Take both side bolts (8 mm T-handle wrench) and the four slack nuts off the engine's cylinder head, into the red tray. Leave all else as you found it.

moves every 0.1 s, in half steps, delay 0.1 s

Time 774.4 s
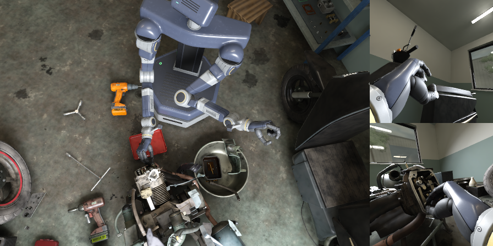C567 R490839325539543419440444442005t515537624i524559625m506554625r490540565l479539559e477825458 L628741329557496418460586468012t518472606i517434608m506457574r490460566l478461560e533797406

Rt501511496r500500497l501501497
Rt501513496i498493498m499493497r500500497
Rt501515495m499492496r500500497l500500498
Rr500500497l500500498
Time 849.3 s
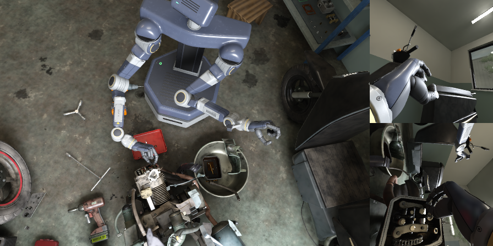C567 R493822320539542418592475531003t517538624i523558625m505555624r490543556l478541551e440802427 L628741329557496418460586468012t518472606i517434608m506457574r490460566l478461560e533797406

R502498500461458582500t498513495m501494497
R502500500461458580500
R500500500463458580500
R498500500463458582500
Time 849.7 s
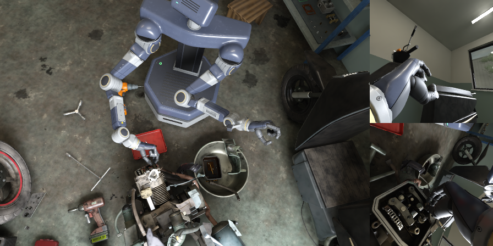C567 R493821320539542418571542556003t517538624i523557625m506555624r490543556l478541551e433787418 L628741329557496418460586468012t518472606i517434608m506457574r490460566l478461560e533797406

R498500500461458582500
R498500500461458582500
R498500500461458582500t497514495i499492498
R498500500461458582500
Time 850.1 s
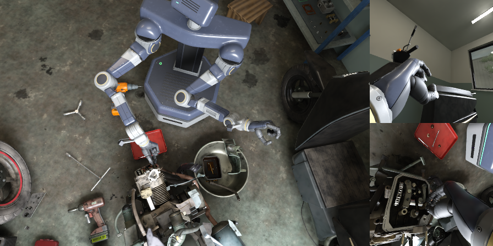C567 R494821320539543419511586550003t516538624i523557625m506555624r490543556l478541551e431773411 L628741329557496418460586468012t518472606i517434608m506457574r490460566l478461560e533797406

R498500500461458580500
R498498500467466567500t499509497i499496499m500496498
R498498498482482536500t501502500i499500500m500499500
Rt501499500i500502500m500501500
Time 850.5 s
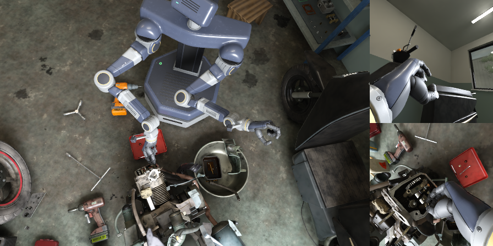C567 R494821321540543419448584519004t515537624i524556625m506555624r490543556l478541551e433761405 L628741329557496418460586468012t518472606i517434608m506457574r490460566l478461560e533797406

Rt501498500i500503500m500503500
Rt501497500i500504500m500504500
hold
Rt500498499m500502500
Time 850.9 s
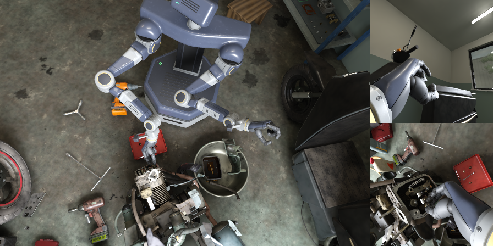C567 R493821320539543419443581516010t515534624i524559625m506558624r490543556l478541551e433760405 L628741329557496418460586468012t518472606i517434608m506457574r490460566l478461560e533797406

Rm500501500
Rm500501500
R502498502500500500500
hold
Rt500500501i500501500r500498502l500499501
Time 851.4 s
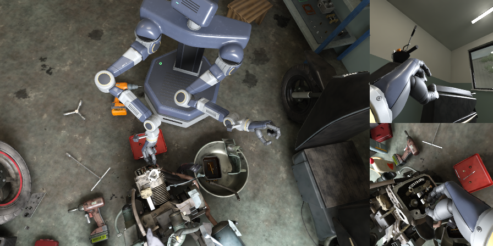C567 R493821320539543419444581516014t516532624i524561625m506560624r490543556l478541551e433760405 L628741329557496418460586468012t518472606i517434608m506457574r490460566l478461560e533797406

Rm500501501r500499504l500499503
Rr500498507l501497504
Rm501501500l501499505
R502500500503504492500r500500503
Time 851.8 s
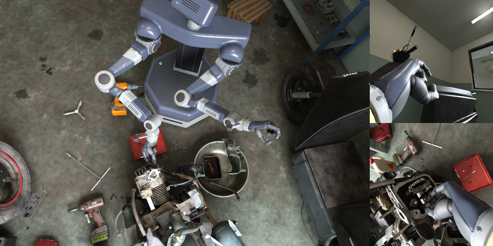C567 R493821320539543419444581516015t515532624i524562625m506561625r490541561l479539555e433760405 L628741329557496418460586468012t518472606i517434608m506457574r490460566l478461560e533797406

R500500500513514473500t500499500m500501500r500500502l500500503
R498500502524526450500r500500502
R498498502534538429500l500500502
R500498500539544418500r500499502e491564531
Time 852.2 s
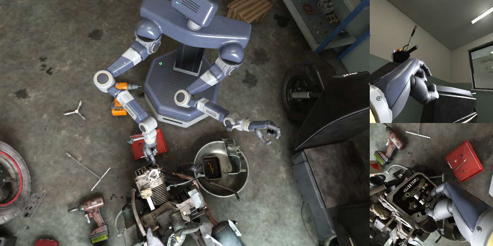C567 R493821320539543419471590534016t515531625i524562625m506562625r490541565l479539558e432764407 L628741329557496418460586468012t518472606i517434608m506457574r490460566l478461560e533797406

R500498500542546412500
R500500500542546410500
R500500500542546410500
R500500500542546412500
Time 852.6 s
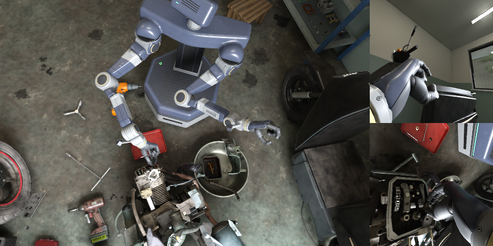C567 R493821320539543419544569558016t515531624i524562625m506562625r490540566l479539559e431778413 L628741329557496418460586468012t518472606i517434608m506457574r490460566l478461560e533797406

R500500502542546412500
R500500502540546412500
R500500502540546412500
R502500502542546410500
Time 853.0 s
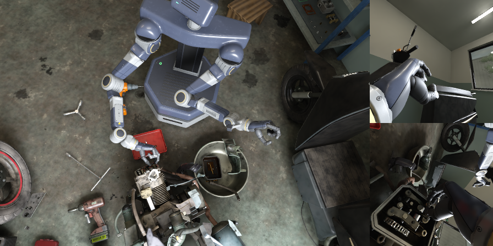C567 R493822320539543419589504545016t515531624i524562625m506562625r490540566l479539559e435793421 L628741329557496418460586468012t518472606i517434608m506457574r490460566l478461560e533797406

R502500502542548412500
R500500500542548412500
R502498502540546412500
R502500502540546412500
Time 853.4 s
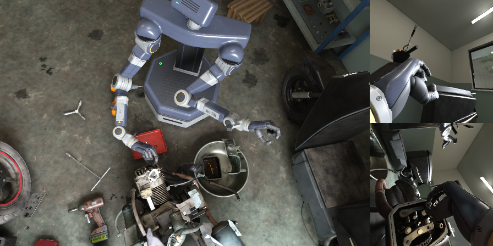C567 R493822320539543419576435502016t515531624i524562625m506562625r490540566l479539559e444808433 L628741329557496418460586468012t518472606i517434608m506457574r490460566l478461560e533797406

R502498502540548412500
R502498500542548412500
R502496500542546412500
R502496502537544420500
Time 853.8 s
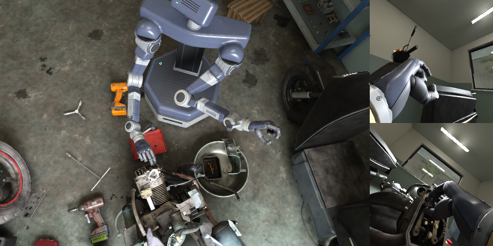C567 R493822320539543419513410459016t515531624i524562625m506562625r490540566l479539559e460820446 L628741329557496418460586468012t518472606i517434608m506457574r490460566l478461560e533797406

R504498502531536435500
R504500502523524456500t500505500i500495500m500495500
R502500502510512479500
Rt500505500i500494500m500495500
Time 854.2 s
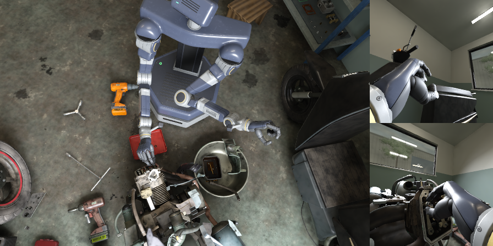C567 R493822321539543419465425443011t515533625i524560626m506560625r490540566l479539559e474824453 L628741329557496418460586468012t518472606i517434608m506457574r490460566l478461560e533797406

Rt500505500i499499500m501500500
Rt500505499i499496499m500498499
Rt501511496i498493497m500495497r500500498l500500498
Rt501516493i498490496m499491496r500500497l501500497
hold
Rt502516494i498491497m499490496r500500497l501501497
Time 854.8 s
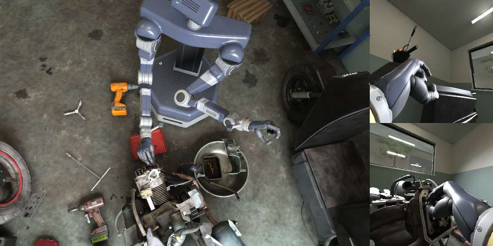C567 R493822321539543418464426444006t515537624i524557625m506558625r490540564l479539558e475824453 L628741329557496418460586468012t518472606i517434608m506457574r490460566l478461560e533797406

Rr500500497
Rm500491496r500500497l500500498
Rr500500497l500500498
hold
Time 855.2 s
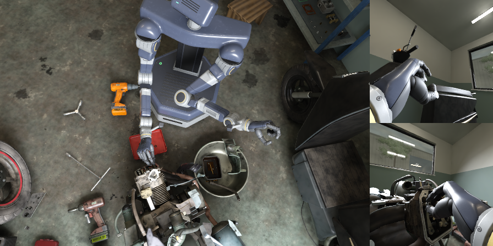C567 R493822321539543418464425444005t515537624i524557625m505557625r491540561l479540555e475824453 L628741329557496418460586468012t518472606i517434608m506457574r490460566l478461560e533797406

R500498500495496508500r499501497l500501498
R500496500487486529500
R500496500479476546500
R500498500474470557500t501517494m500495498r500501499l500501499
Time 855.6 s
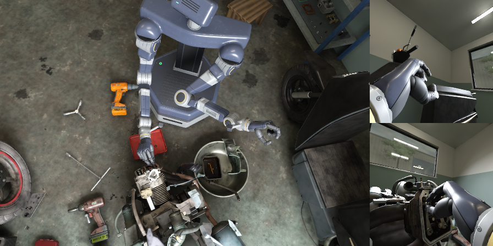C567 R493822321538543418474420446005t516536624i524557625m506555624r490541557l479541552e472824453 L628741329557496418460586468012t518472606i517434608m506457574r490460566l478461560e533797406

R500498500466462569500
R500498500463458578500
R500498500463456582500t499517494r500502499
R500498500461456582500
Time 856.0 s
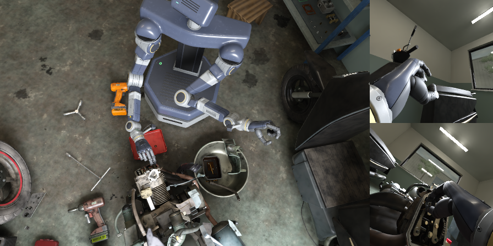C567 R493822321539543418530410467003t517537624i524557625m505554624r490541557l478542551e459819446 L628741329557496418460586468012t518472606i517434608m506457574r490460566l478461560e533797406

R500498500461456582500
R500498498461456582500
R500498498461456582500
R500498500461458582500
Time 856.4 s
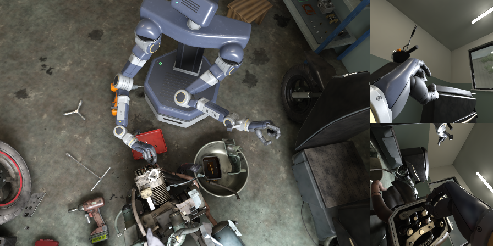C567 R493822321539542418582443510003t517538624i524557626m505555624r490543556l478542551e444808433 L628741329557496418460586468012t518472606i517434608m506457574r490460566l478461560e533797406

R502498500463458582500t498515494m500494497
R502500500463458582500
R502500500461456582500
R500500500461456582500
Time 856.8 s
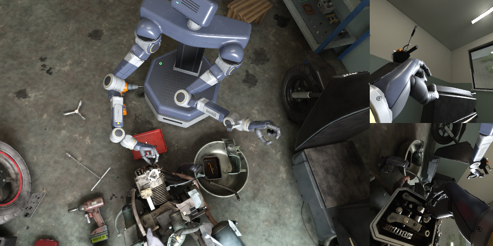C567 R493821320539543418588508546003t516538624i524557626m505555624r490543556l478542551e436794422 L628741329557496418460586468012t518472606i517434608m506457574r490460566l478461560e533797406

R500500500463458582500
R500500500463460582500
R500500500461458582500
R500500500461458580500
